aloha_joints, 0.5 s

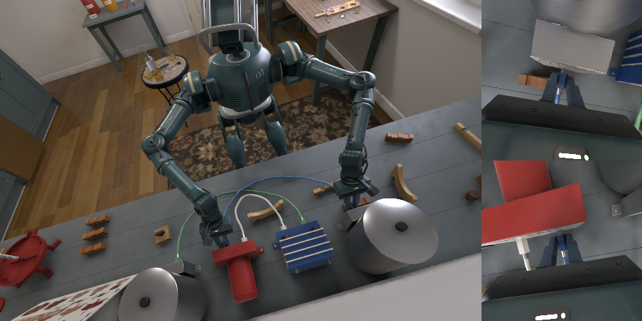R joints 93 38 -104 72 -100 59 -141, 651 -266 61, 42 -1 -91, -1 -100 0, 19. L joints 92 34 -101 72 79 -62 42, 650 226 64, 41 0 -91, 0 -100 0, 19. Torso joints 261. Base. Camera 883 -99 880, -58 -2 -82, 23 95 -19
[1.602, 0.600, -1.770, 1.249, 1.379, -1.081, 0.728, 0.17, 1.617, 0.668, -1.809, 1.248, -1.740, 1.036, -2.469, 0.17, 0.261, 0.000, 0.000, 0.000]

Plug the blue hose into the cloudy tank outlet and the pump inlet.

[1.589, 0.567, -1.760, 1.177, 1.388, -1.067, 0.689, 0.00, 1.604, 0.632, -1.799, 1.178, -1.725, 1.025, -2.509, 0.00, 0.261, 0.000, 0.000, 0.000]
